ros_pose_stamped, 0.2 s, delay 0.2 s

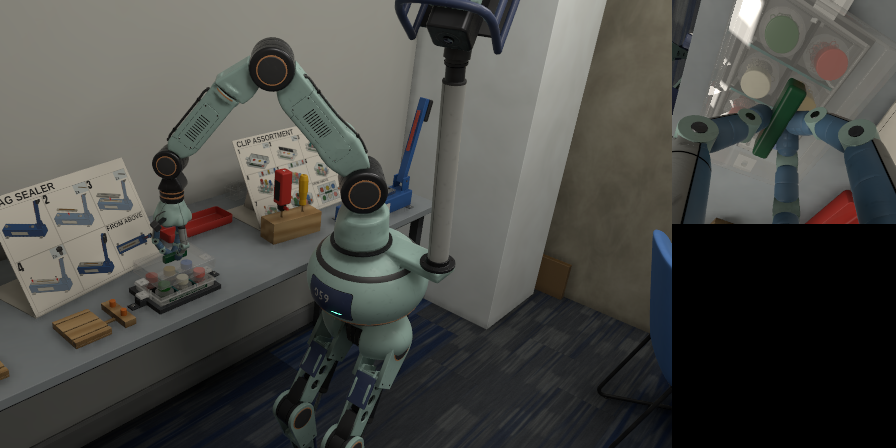R 321 -325 114, 0 1 -100, -1 -100 -1, 7, tips 0 -18 147, 8 5 144, -4 6 146. Base. Camera 1166 918 920, -69 -58 -43, -67 74 8
pose: {position: {x: 0.3212, y: -0.3247, z: 0.1141}, orientation: {x: -1.000, y: 0.007, z: -0.002, w: 0.003}}
gripper: {position: 0.0073}
thumb: {thumb_x: 0.0000, thumb_y: -0.0184, thumb_z: 0.1466}
index: {index_x: 0.0082, index_y: 0.0054, index_z: 0.1437}
middle: {middle_x: -0.0038, middle_y: 0.0056, middle_z: 0.1457}
base: {forward: 0.0000, left: 0.0000, turn_left: 0.000}

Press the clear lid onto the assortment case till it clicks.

pose: {position: {x: 0.3192, y: -0.3274, z: 0.0935}, orientation: {x: -0.999, y: 0.024, z: 0.001, w: 0.021}}
gripper: {position: 0.0000}
thumb: {thumb_x: 0.0000, thumb_y: 0.0046, thumb_z: 0.1336}
index: {index_x: -0.0018, index_y: -0.0056, index_z: 0.1357}
middle: {middle_x: 0.0082, middle_y: -0.0164, middle_z: 0.1317}
base: {forward: -0.0002, left: 0.0000, turn_left: 0.000}
